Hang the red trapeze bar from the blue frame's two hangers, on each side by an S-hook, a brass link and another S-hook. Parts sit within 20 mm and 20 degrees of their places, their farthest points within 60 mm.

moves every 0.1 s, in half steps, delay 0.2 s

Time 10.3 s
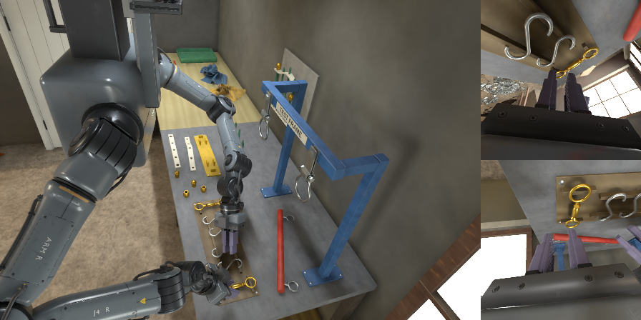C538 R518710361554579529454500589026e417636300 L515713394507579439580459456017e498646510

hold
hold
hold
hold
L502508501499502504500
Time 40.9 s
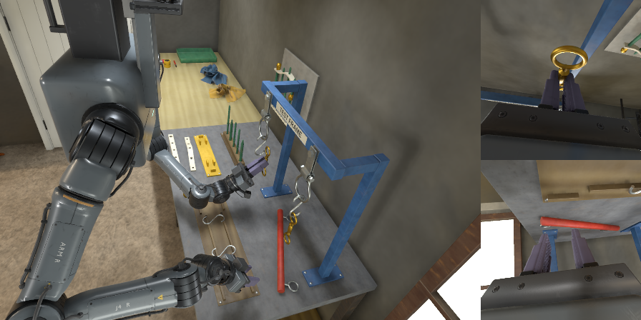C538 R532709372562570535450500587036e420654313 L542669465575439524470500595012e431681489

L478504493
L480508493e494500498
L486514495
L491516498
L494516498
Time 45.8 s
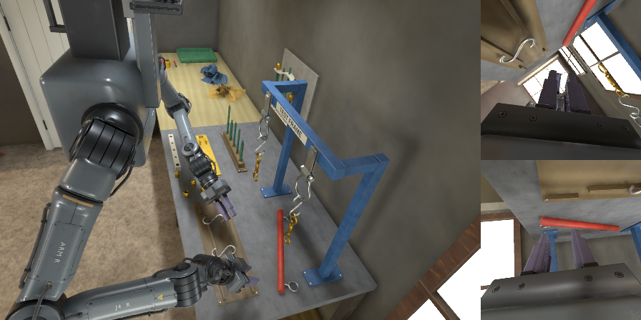C538 R532709372562570535450500587036e420654313 L514702419553548430572431507017e452663541

L489520471528520516500
L489520471528520516500
L489522471528520516500
L490530474529520518500
L490536480529520518500
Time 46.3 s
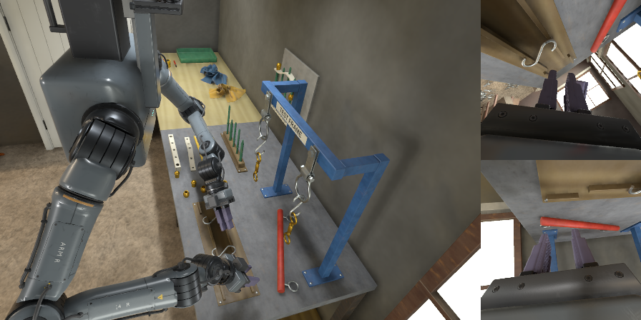C538 R532709372562570535450500587036e420654313 L511708411531572438580444476017e469663530

L494542485525520517500
L496544489522518514500
L496536495517512511500
L497522498511508506500
L499512502506504502500
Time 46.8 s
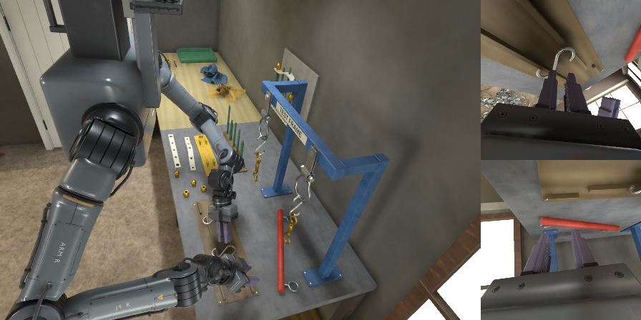C538 R532709372562570535450500587036e420654313 L510718407512587452580463453017e481661514

hold
hold
hold
L500504497
L501512496
L500520493
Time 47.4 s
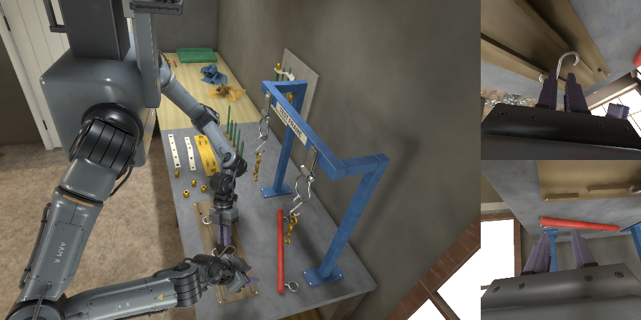C538 R532709372562570535450500587036e420654313 L510720407510588454580465450017e482661512

L500526493
L500528493
L502524494
L502516494
L501510496
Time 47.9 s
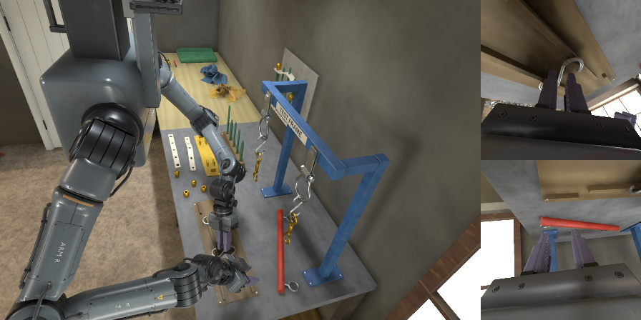C538 R532709372562570535450500587036e420654313 L510727405510588454580465450017e481662510

L500504497499500502500
hold
hold
L499500502500500500483
hold
hold
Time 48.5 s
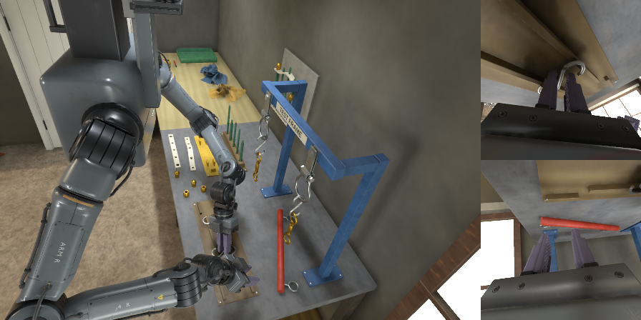C538 R532709372562570535450500587036e420654313 L510728405509588454580466450017e481663510

hold
hold
hold
hold
L503492500500498500500
L504484498497496500500
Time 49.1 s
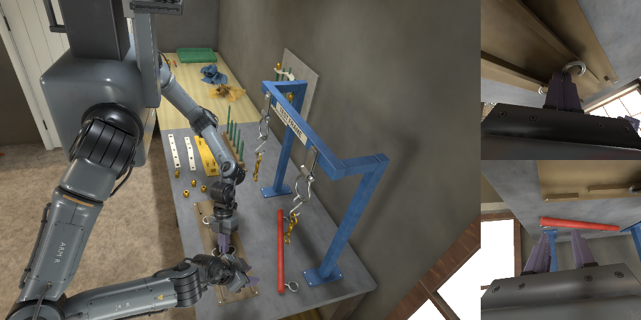C538 R532709372562570535450500587036e420654313 L510728405509588454580466450004e481663510

L510476497492492501500
L515472497486486505500
L522474497480478507500
L526476495475474506500
L528478494472474506500
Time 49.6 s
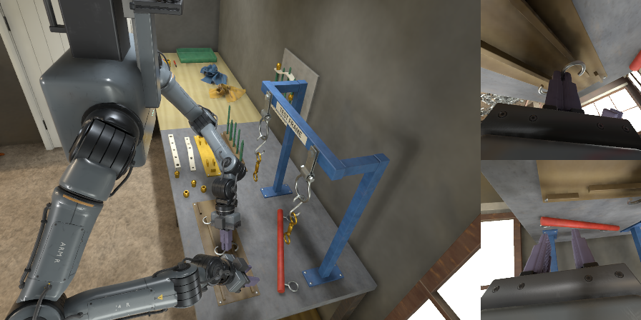C538 R532709372562570536450500587036e420654313 L514722404512583446586464464004e478663513

L528478494472472506500e475510523
L529478495474472508500
L529476495475472506500
L528476494474472508500
L526478495472472506500
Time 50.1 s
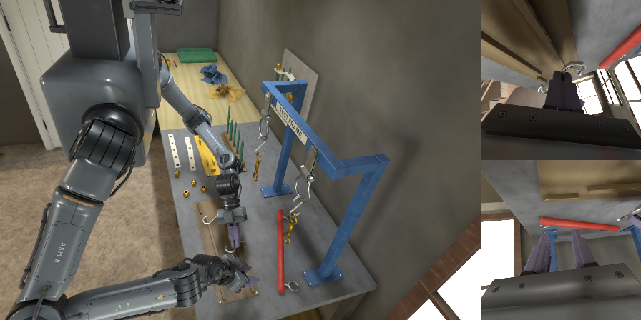C538 R532709372562570536450500587036e420654313 L521716403523569432594465497004e471667519

L528478496474474505500
L529478495475474506500
L529478495474472508500
L529478495472472506500
L531478496472474506500
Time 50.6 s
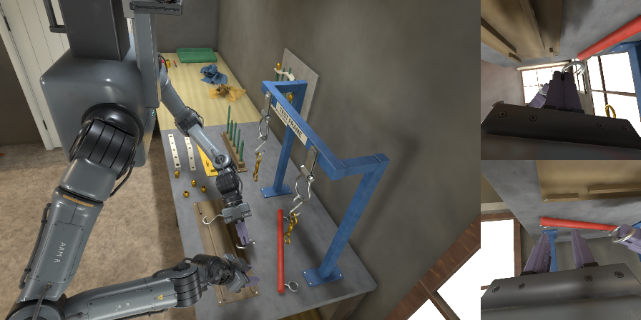C538 R532709372562570535450500587036e420654313 L529710401538553424592475529004e462671519

L531480499471476508500
L534480501471476508500
L536482502471478508500
L538486504470480510500
L539486505468480508500
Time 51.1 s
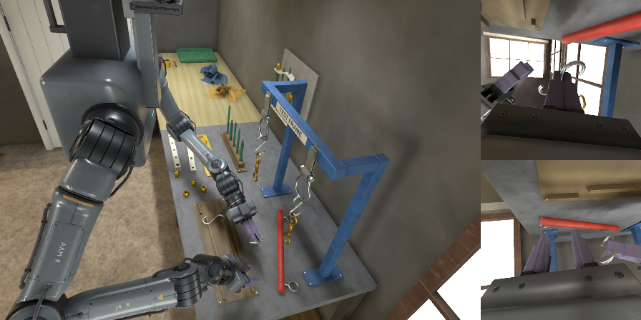C538 R532709372562570535450500587036e420654313 L538704401553535423584493554004e454675514

L539486505468480508500
L540486508468482508500
L541488509468482508500
L542488507468482508500
L541488506467482510500
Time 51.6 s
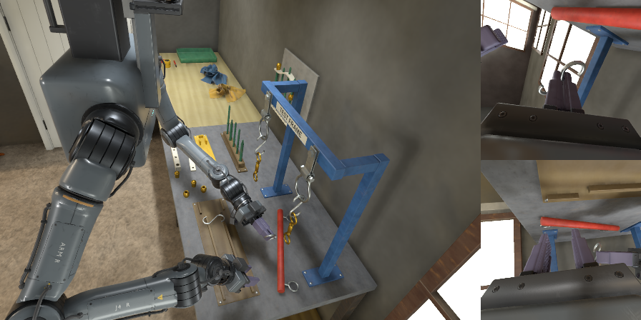C538 R532709372562570535450500587036e420654313 L550700403565517426572519567004e450678507

L541486506467480510500
L539488505468482508500
L536490500471486508500
L530494488473494509500
L524496478475500509500
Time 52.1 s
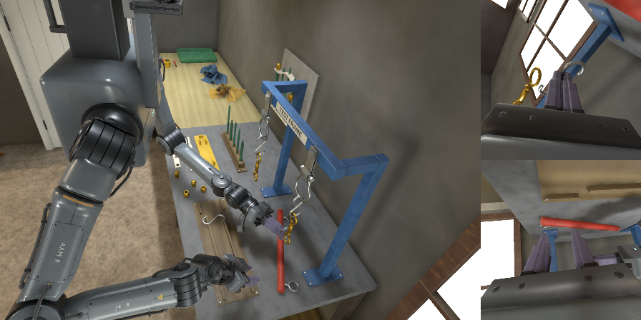C538 R532709372562570535450500587036e420654313 L561697404575501434558545567004e449679495

L519500469481504508500
L512502464487508507500
L508502470491508505500
L503502482495506504500
L500500493
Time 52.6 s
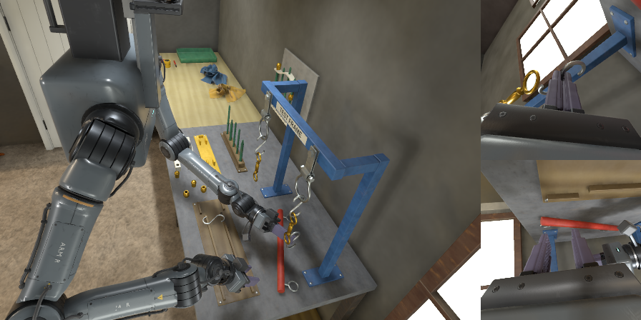C538 R532709372562570535450500587036e420654313 L565697396573495432557560556004e455677487

L498500499499502502500
hold
hold
L496500499
L491500498
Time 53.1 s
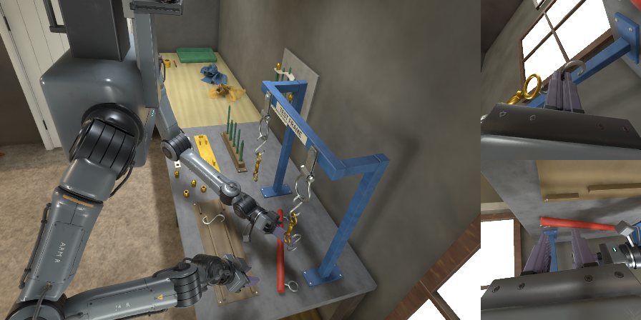C538 R532709372562570535450500587036e420654313 L565697395572495430557562554004e456677487

L484500495500498497500
L478500496
L478504496
L482510497
L488514496
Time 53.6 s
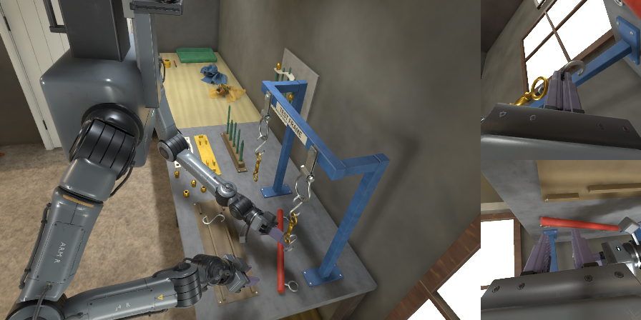C538 R532709372562570535450500587036e420654313 L561697394572494431557561555004e452678487

L491516495
L491516495
L492514497
L496510499
L497506500
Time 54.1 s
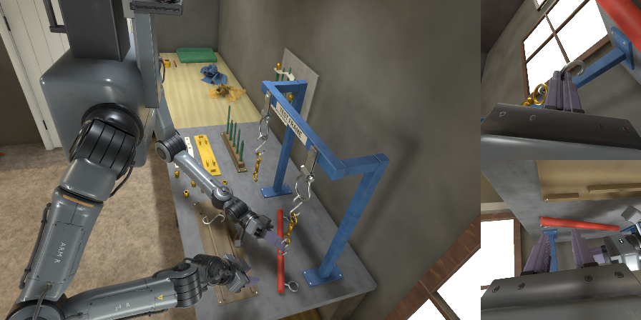C538 R532709372562570535450500587036e420654313 L558702393572494431557561555004e451678486

hold
hold
L500502500500500500512
hold
hold
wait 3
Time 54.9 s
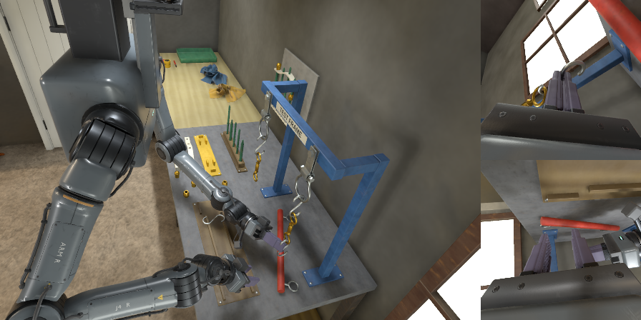C538 R532709372562570535450500587036e420654313 L558702393572494431557561555008e451678485

L500498500
L494498505
L486496512
L476494522503502500500
L468494531504504498500
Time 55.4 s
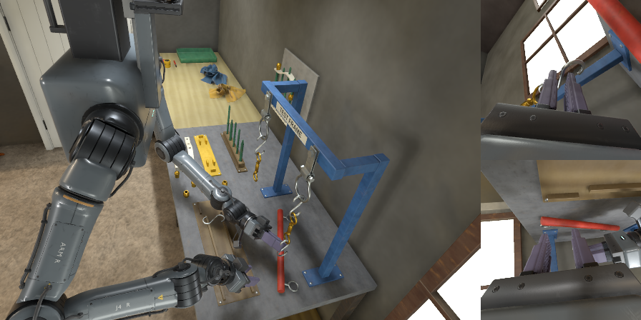C538 R532709372562570535450500587036e420654313 L556702395572494431557561555016e449679487

L463494535509506495500e477504556
L460494532516512492500
L458494531521518489500
L460496530525520487500
L462498529527520485500
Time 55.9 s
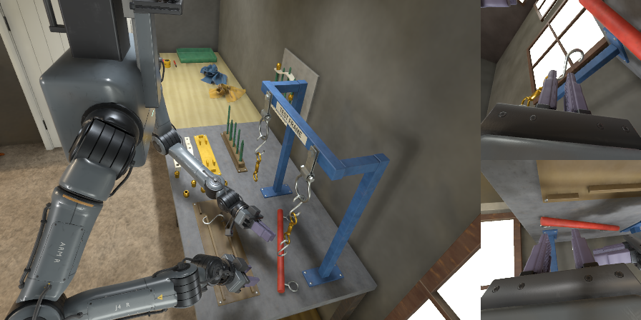C538 R532709372562570536450500587036e420654313 L546700403565499424566551556016e444680503

L464500528527522485500
L464502528527522488500
L465506529527522488500
L465508526528522486500
L466508527528522486500
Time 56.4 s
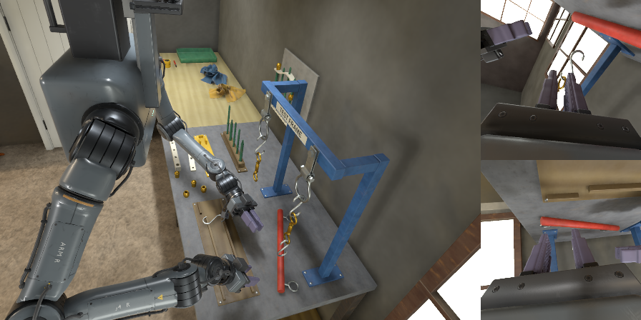C538 R532709372562570536450500587036e420654313 L535701411550513414582527551016e446675521

L466508527527522485500
L466508527527522485500
L466508527527522488500
L466510527527522488500
L466510527528522486500
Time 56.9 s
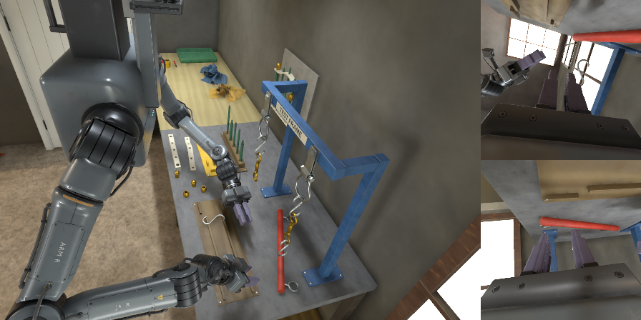C538 R532709372562570536450500587036e420654313 L526703419534531411593503537016e451668534

L465508529528522486500
L467508530527522488500
L467510530527522488500
L466508527527522485500
L466508527528522486500
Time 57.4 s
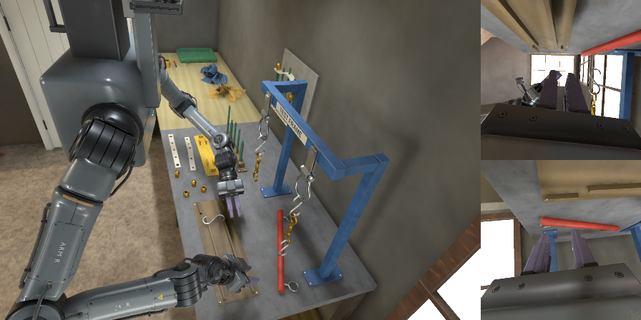C538 R532709372562570536450500587036e420654313 L516706427521551417597484515016e455660544

L466508527528522486500
L468508528528522486500
L467510530527522488500
L467508530527522488500
L466508527528522486500
